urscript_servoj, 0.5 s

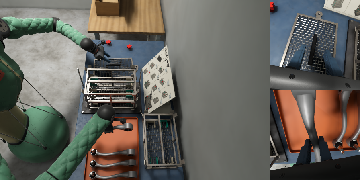R joints 85 57 -90 112 -94 87 48, 720 -293 162, 0 0 -100, 11 -99 0, 19. L joints 30 51 -38 127 -152 83 53, 722 278 119, 67 1 -75, 2 -100 0, 45. Torso joints 601. Base. Camera 784 -694 1221, 9 53 -85, 100 -8 5
servoj([1.4838, 1.0007, -1.5665, 1.9492, -1.6415, 1.5192, 0.8410]) # right
rq_move(211) # right
servoj([0.5301, 0.8961, -0.6633, 2.2243, -2.6487, 1.4497, 0.9264]) # left
rq_move(152) # left
set_torso([0.601])
set_base([0.000, 0.000, 0.0000])

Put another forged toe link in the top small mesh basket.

servoj([1.5649, 0.8609, -1.5075, 1.9438, -1.5552, 1.6190, 0.9725]) # right
rq_move(255) # right
servoj([0.5292, 0.8969, -0.6628, 2.2256, -2.6495, 1.4487, 0.9271]) # left
set_torso([0.602])
